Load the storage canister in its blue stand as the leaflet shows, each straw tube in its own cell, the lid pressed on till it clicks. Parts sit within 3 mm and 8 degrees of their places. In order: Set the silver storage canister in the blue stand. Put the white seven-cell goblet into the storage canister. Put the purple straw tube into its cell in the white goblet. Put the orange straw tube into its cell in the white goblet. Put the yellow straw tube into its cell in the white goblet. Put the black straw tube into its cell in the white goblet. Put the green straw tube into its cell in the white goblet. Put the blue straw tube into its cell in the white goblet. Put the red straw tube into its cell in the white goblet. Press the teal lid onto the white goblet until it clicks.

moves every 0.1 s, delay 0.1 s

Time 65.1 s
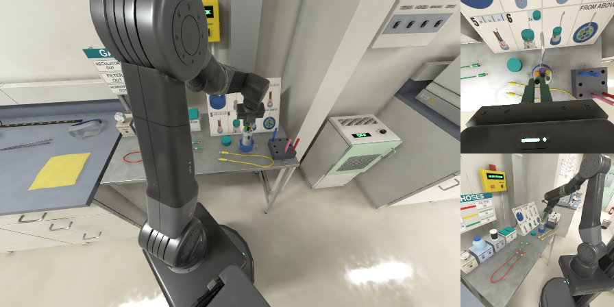C551 R518624392496594534599500511010e476514309

R499515498500500500510
R499507499500500500508
hold
hold
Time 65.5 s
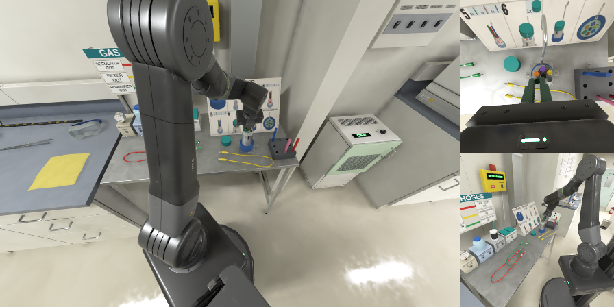C551 R518629392496594534599500511010e478516313

hold
hold
hold
hold
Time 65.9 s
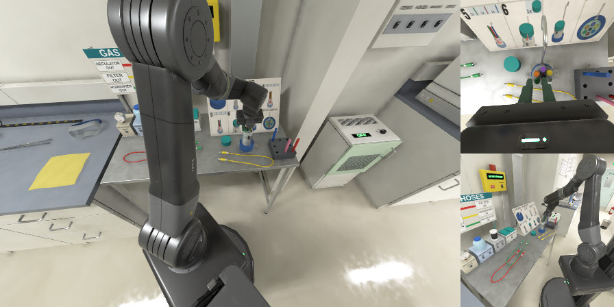C551 R518629392496594534599500511018e478516313

hold
R506494500
R515489501500500500503
R529493502
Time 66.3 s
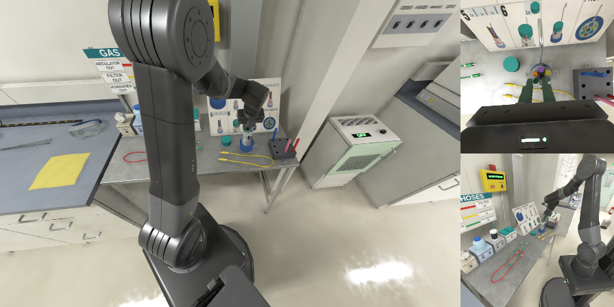C551 R520628392496594534599500511018e478516313

R540499503500500500504
R547503505
R548502505
R547502504
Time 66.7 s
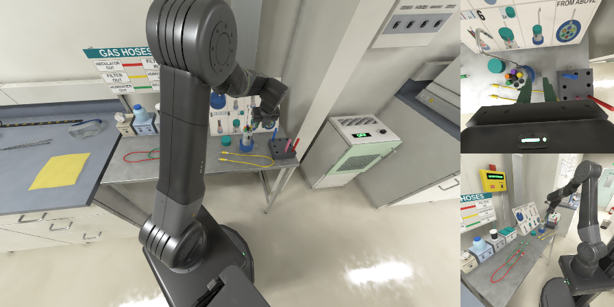C551 R538628394495594534599501512022e486519317

R544502504
R536503503
R526503502
R513502501
